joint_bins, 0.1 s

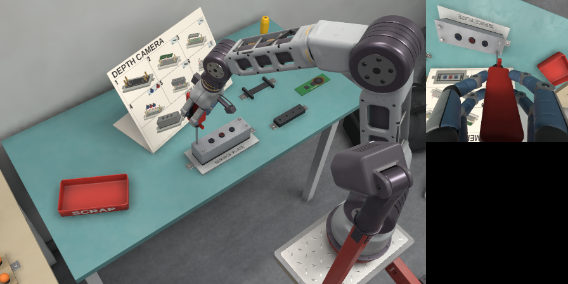R joints -22 9 114 -3 37 -82, 798 193 217, 32 10 -94, -28 96 1, 33, tips 19 -21 146, 18 28 145, -18 25 146, -18 -26 146. Torso joints 333. Camera 92 653 1150, 50 -36 -79, -59 -81 0

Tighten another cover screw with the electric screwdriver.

127 125 129 128 130 129 36 128 128 128 128 128 128 128 128 128 128 128 128 128
